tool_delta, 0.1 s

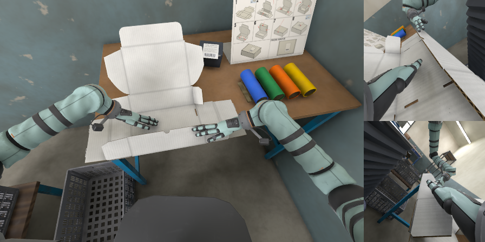R 120 526 254, -33 94 -1, -94 -33 -5, 26, tips 47 87 62, 22 120 82, 3 132 81. L -184 532 283, -3 97 -22, -93 -11 -35, 25, tips 47 -87 63, 23 -121 81, 4 -129 85. Base. Head 2 50. Camera 1336, 0 85 53, 100 0 0

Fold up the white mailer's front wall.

R546494494489498507499t501500500i500500500m492496504 L500503511492501500485t501500500i500499499m498526519 B500500500
